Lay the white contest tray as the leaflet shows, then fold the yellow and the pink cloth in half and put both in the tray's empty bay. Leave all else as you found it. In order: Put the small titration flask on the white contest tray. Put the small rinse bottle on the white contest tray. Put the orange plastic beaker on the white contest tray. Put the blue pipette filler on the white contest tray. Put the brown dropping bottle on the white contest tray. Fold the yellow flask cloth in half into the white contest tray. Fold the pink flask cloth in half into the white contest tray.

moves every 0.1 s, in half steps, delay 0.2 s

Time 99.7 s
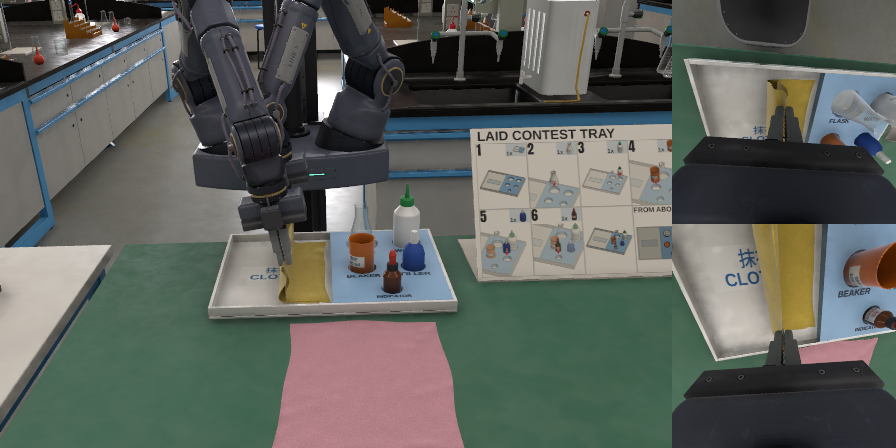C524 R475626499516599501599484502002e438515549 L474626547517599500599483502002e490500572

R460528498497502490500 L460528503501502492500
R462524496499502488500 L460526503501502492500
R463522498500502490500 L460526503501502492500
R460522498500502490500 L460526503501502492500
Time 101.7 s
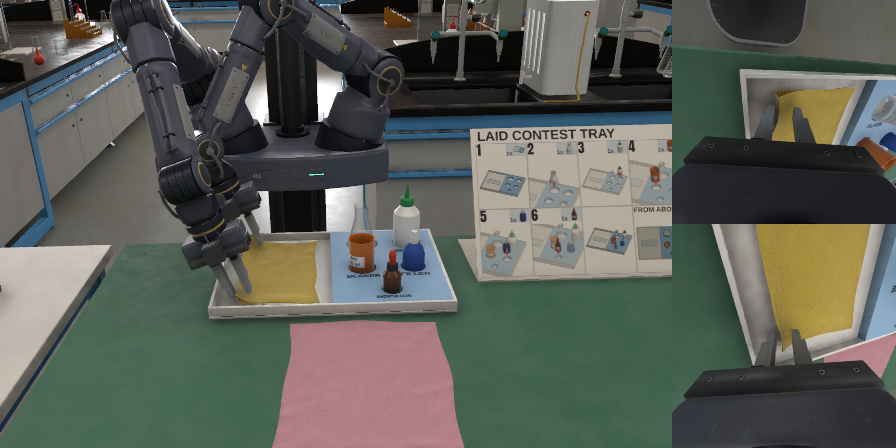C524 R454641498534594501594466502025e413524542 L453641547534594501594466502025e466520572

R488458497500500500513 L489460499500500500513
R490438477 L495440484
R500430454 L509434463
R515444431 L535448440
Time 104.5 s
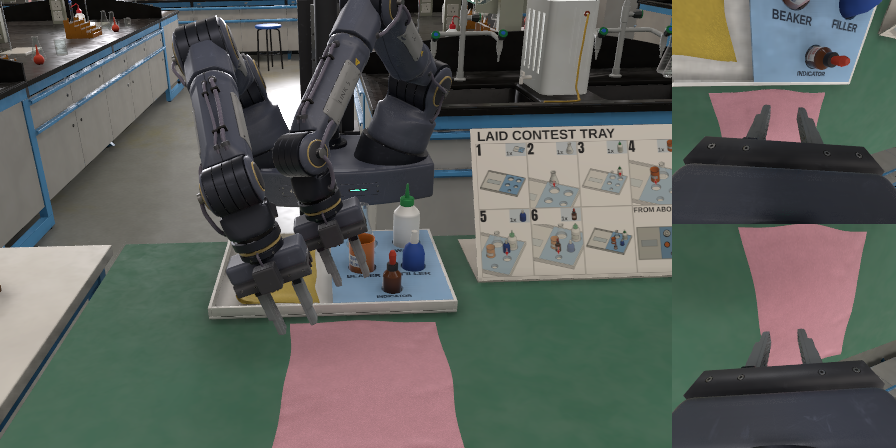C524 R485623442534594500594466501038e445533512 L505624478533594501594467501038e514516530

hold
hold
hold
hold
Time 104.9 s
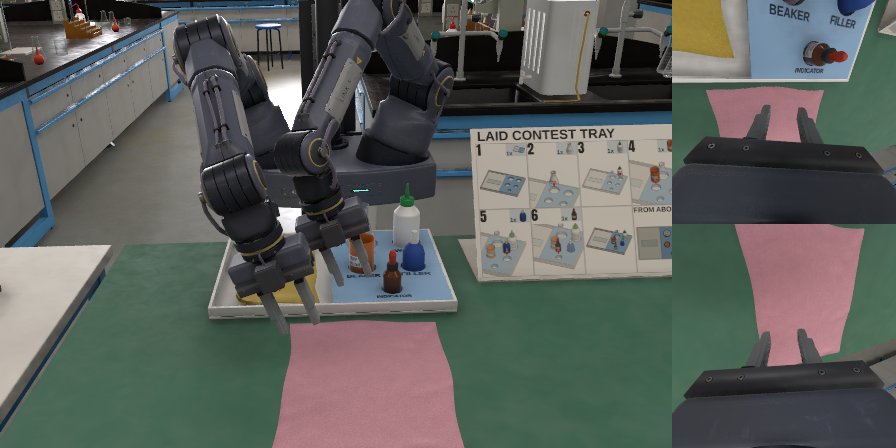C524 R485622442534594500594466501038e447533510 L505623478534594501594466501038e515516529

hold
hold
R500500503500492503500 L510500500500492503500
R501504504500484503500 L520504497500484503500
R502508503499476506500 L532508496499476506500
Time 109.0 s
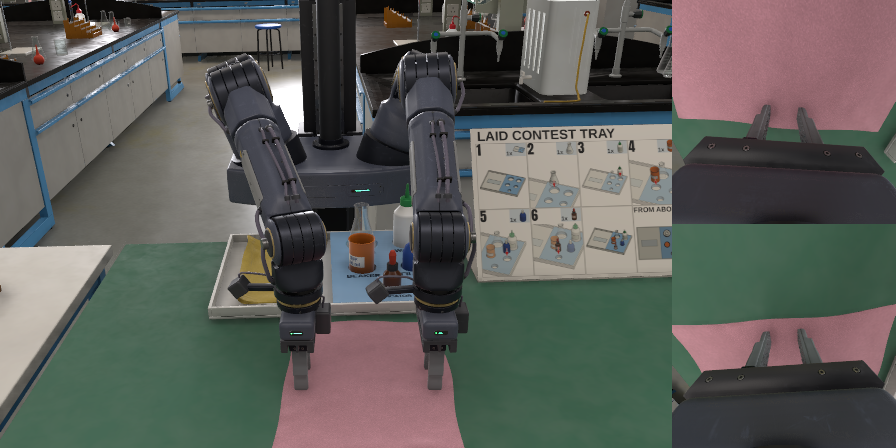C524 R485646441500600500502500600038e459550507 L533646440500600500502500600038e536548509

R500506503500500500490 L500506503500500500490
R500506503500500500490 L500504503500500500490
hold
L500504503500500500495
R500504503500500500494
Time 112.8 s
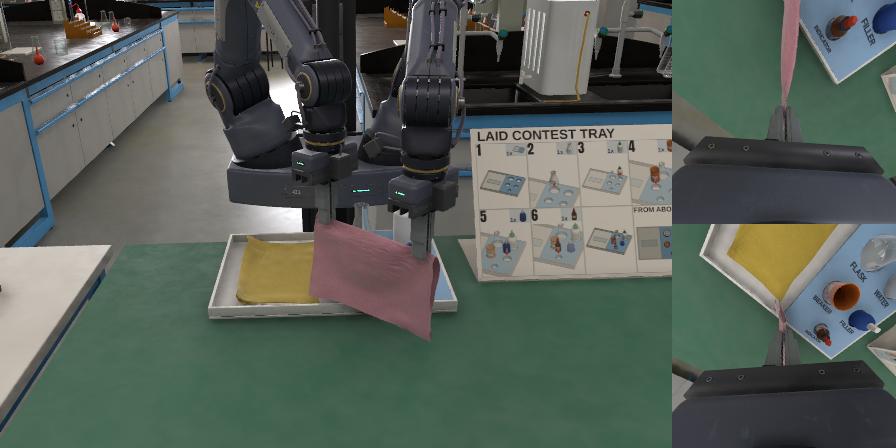C524 R494603492500600499568501573003e458495542 L530603458500600500568500573002e542509527

R515490539500518500500 L490490520500518500500
R506496521 L494494512
hold
hold
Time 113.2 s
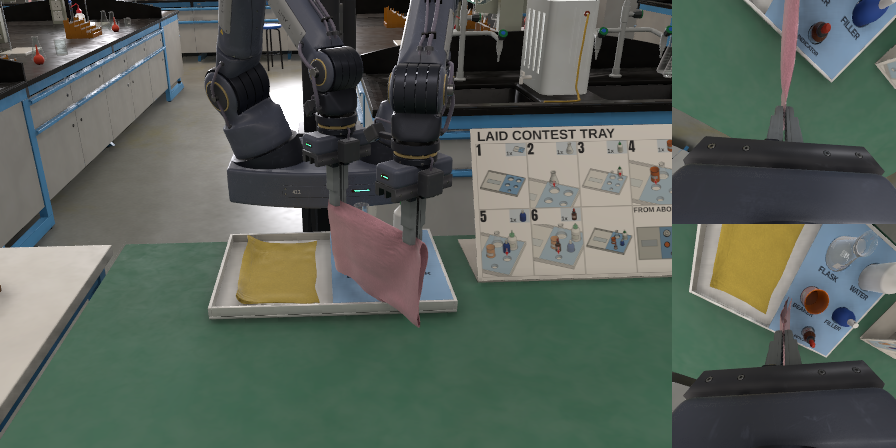C524 R499600505500600499582500557003e461490551 L527600465500600500582500557002e543504532

hold
hold
R500498503500502500500
B495499492
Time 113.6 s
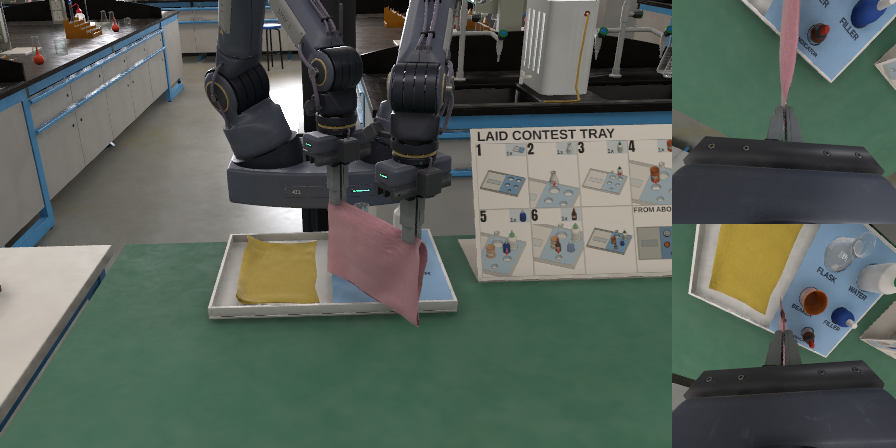C524 R499600505500600500582500557003e461490551 L527600465500600500582500557002e543504532

R500498503500500500500 B485498476
R498498504 B474497459
B466497446
B464497441
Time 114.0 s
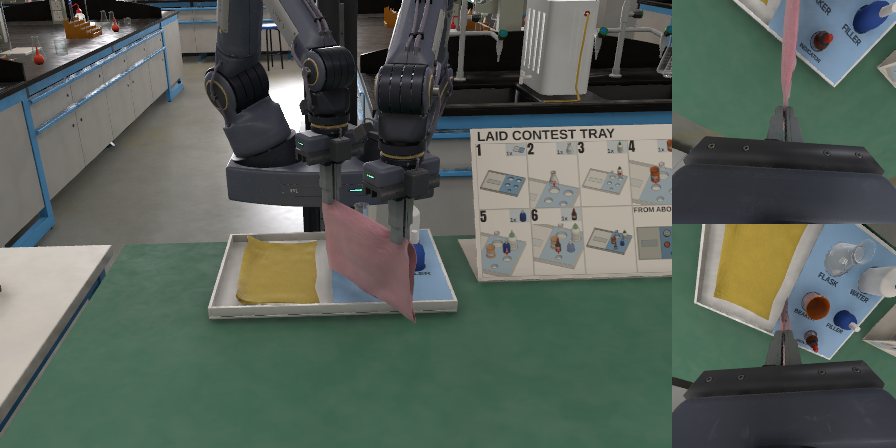C524 R496600507500600500584500554003e458490555 L522600466500600501584500554002e540503533

B465497443
B472497454
B482498470
B493499487
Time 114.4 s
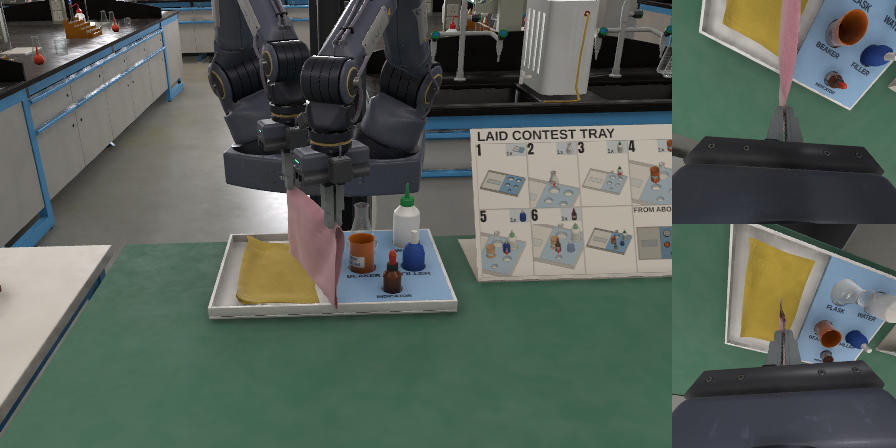C524 R476600527500600499593500537003e449490577 L494599481500600500593500538002e526503542

hold
hold
hold
hold
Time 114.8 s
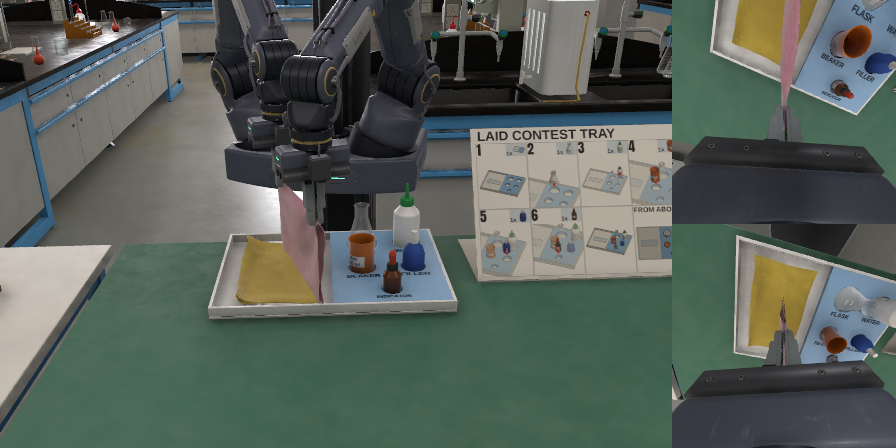C524 R473600530500600500594500534003e447490584 L489600484500600500594500534002e522504545

hold
hold
hold
hold
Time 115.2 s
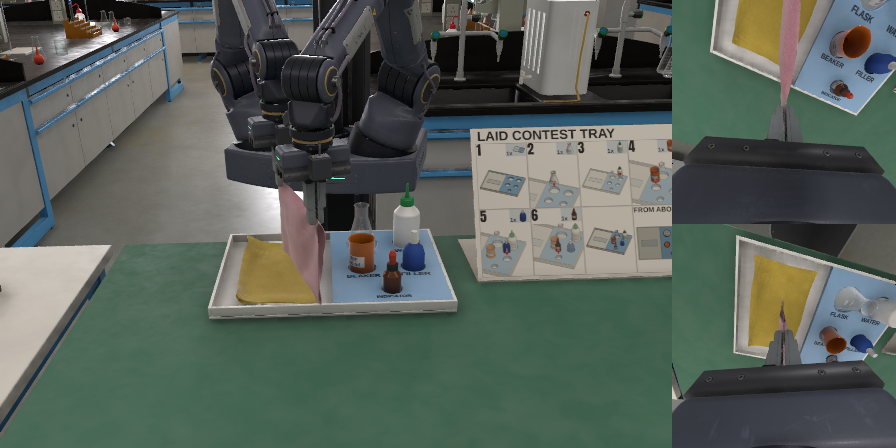C524 R473600530500600500594500534003e447490584 L489600484500600500594500534002e522504545

hold
hold
hold
hold
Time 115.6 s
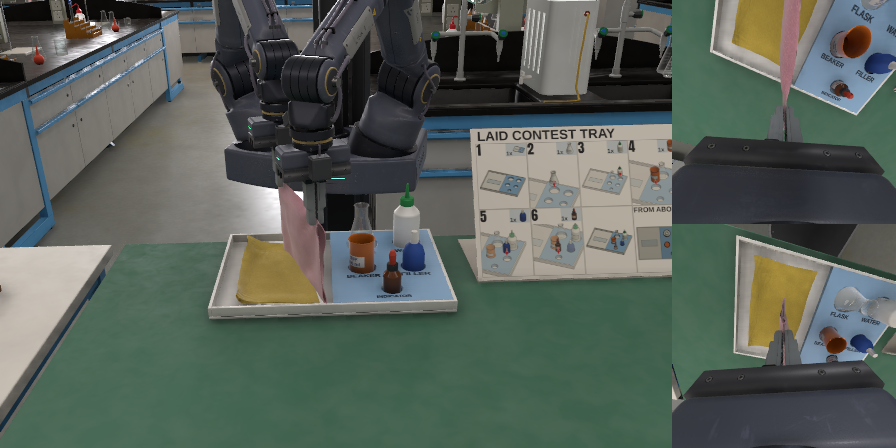C524 R473600530500600500594500534003e447490584 L489600484500600500594500534002e522504545

hold
hold
hold
hold
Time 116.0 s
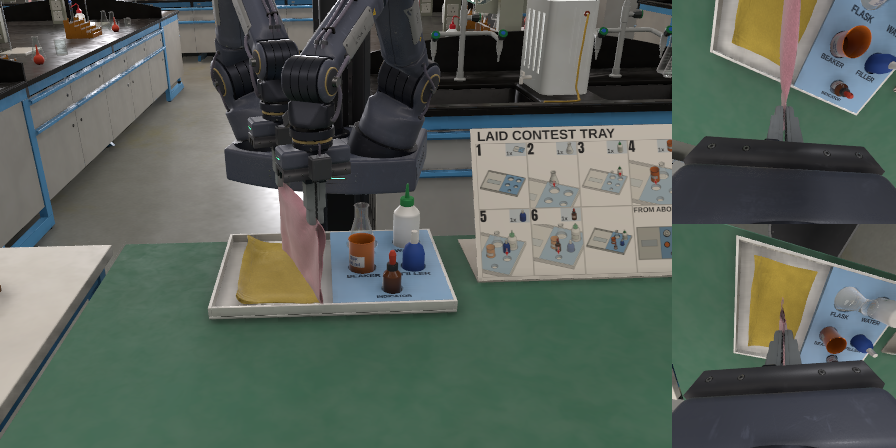C524 R473600530500600500594500534003e447490584 L489600484500600500594500534002e522504545

R511498514500506500500 L501498512500506500500
R525496529500514500500 L501498524500514500500
R537496545500520500500 L502496536500522500500
R546496553500526500500 L503496543500526500500
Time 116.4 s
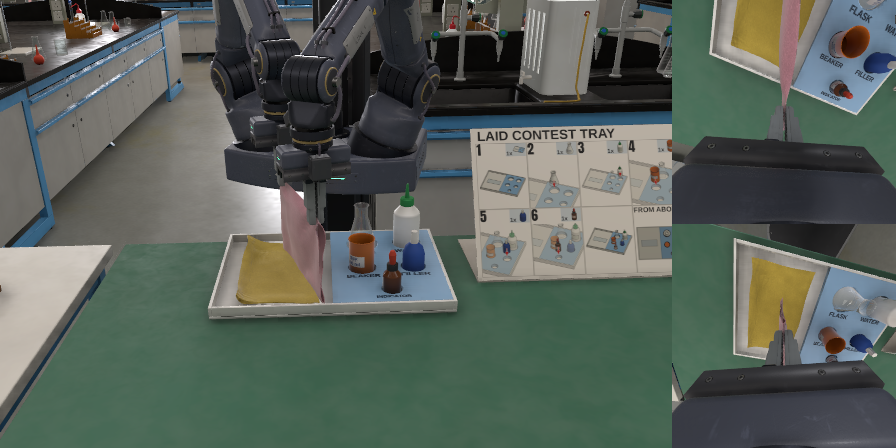C524 R474600532500600500595500531003e448490584 L489600485500600500595500531002e522503545

R551498557500528500500 L501498547500530500500
R549498553500528500500 L501498547500528500500
R536498540500522500500 L502498536500520500500
R525498526500514500500 L501498524500514500500
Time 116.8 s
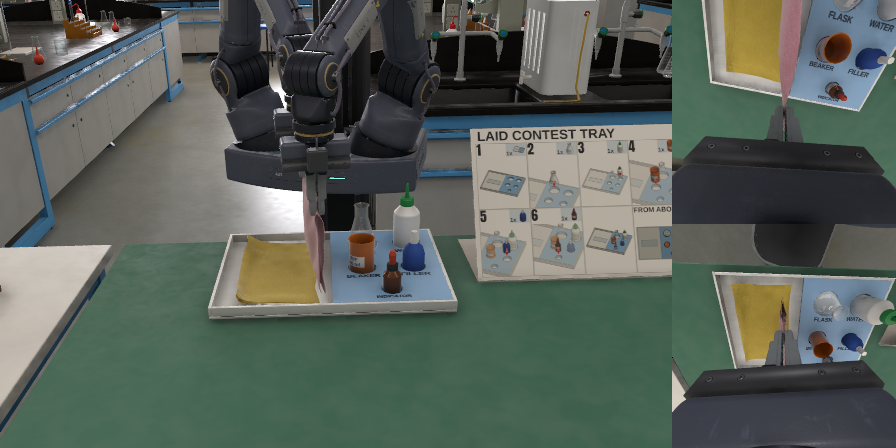C524 R483600541500600500599500514003e453487591 L490600493500600500599500514002e525499549

R513498513 L500498513
R502498506502502499500 L499498506500502500500
hold
hold
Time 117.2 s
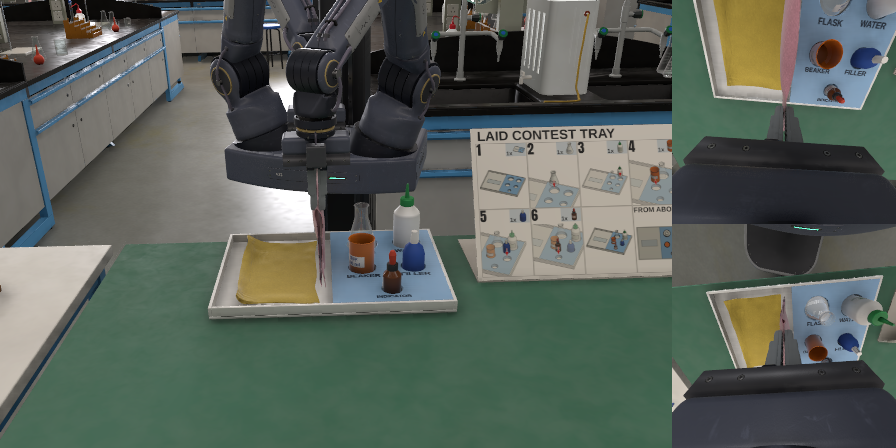C524 R489599547500600500600500503003e457486594 L490599499500600500600500503002e527497552

hold
hold
hold
hold
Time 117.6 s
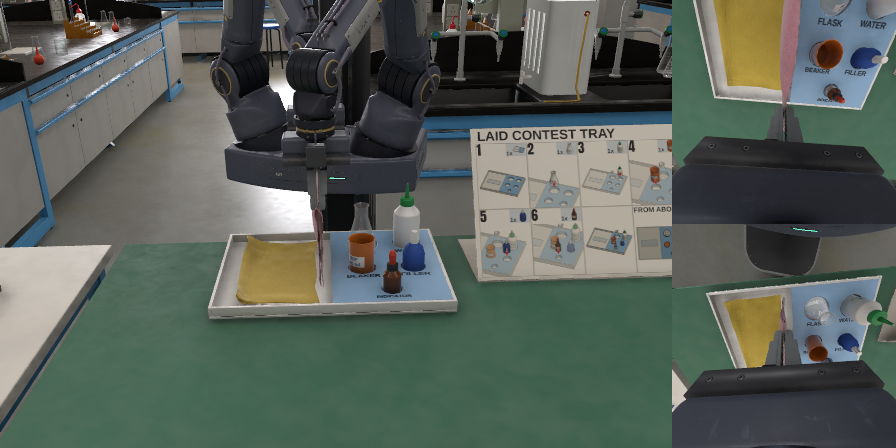C524 R489599548500600500600500502003e457486594 L490599499500600500600500503002e527497552

hold
hold
hold
hold
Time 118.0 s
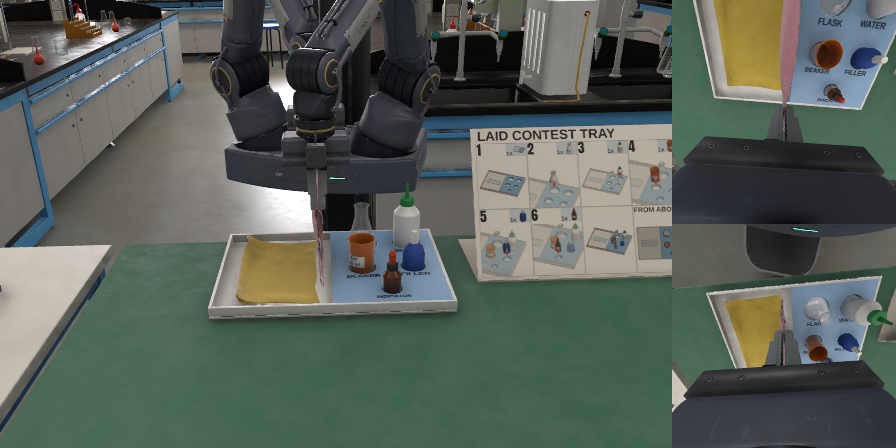C524 R489599548500600500600500503003e457486594 L490599499500600500600500503002e527497552

hold
hold
hold
R501502502 L500502503
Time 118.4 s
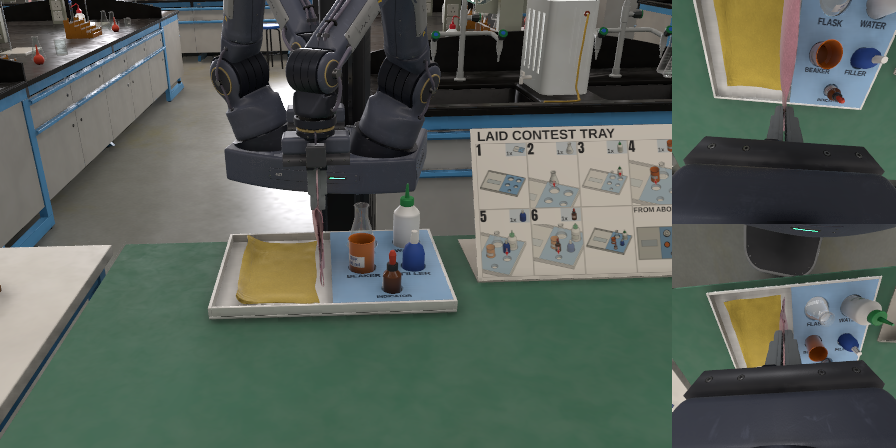C524 R489599548500600500600500503003e457486594 L490599499500600500600500503002e527497552

R502516503 L502516506
R502534506497500500500 L500532507
R495546506498500497500 L494544505499500498500
R485550504499500496500 L485550504498502494500
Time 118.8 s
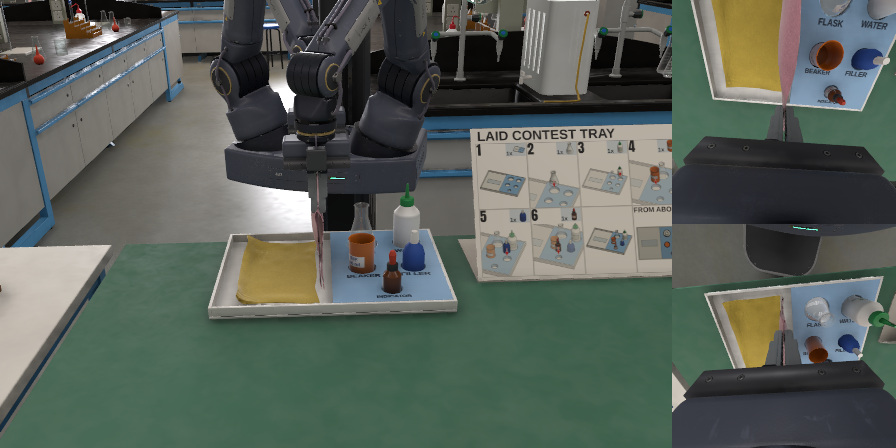C524 R489602548500600500600500503003e457487593 L490602499500600500600500503002e527497551

R474548502500500493500 L474548502498502491500
R470540500500500490500 L468542502500500490500
R466538501500500490500 L466538501500498490500
R466538501500500490500 L467536500500500490500
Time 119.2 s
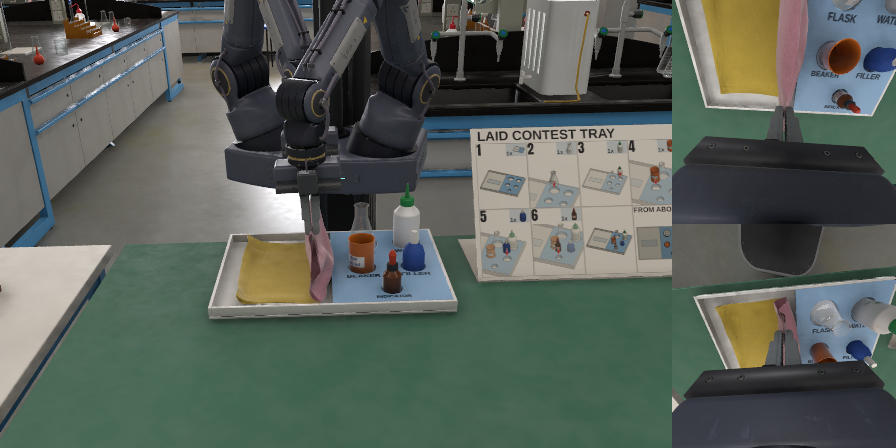C524 R485613548504600500600496503003e458490587 L486613499505600500600495502002e520502548

R467538503500500490500 L467538503500500490500
R466538501500500490500 L467538503500500490500
R466538501500500487500 L464536502500500490500
R466534501500500487500 L464534500500500490500
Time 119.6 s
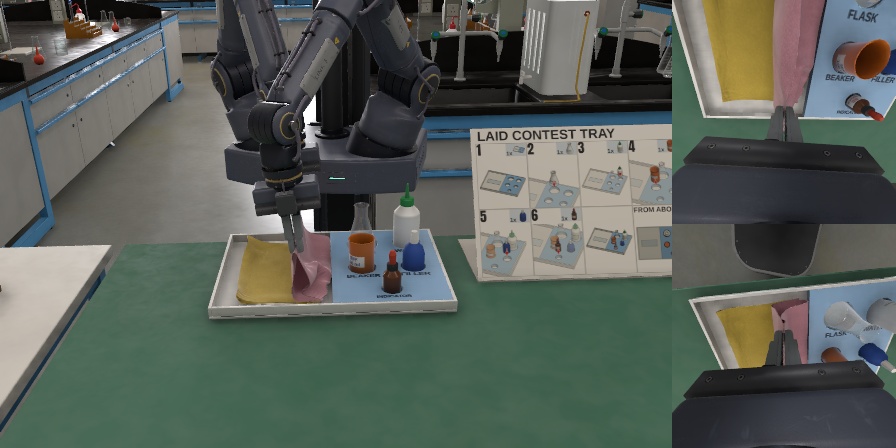C524 R479620548511599500599489503003e451493579 L480620499511599500599489502002e509509545

R464532502500500490500 L463534501500500490500
R463530501500500490500 L466530501498500491500
R464528500500500490500 L466528501498500491500
R466526501501500492500 L466526501500500490500
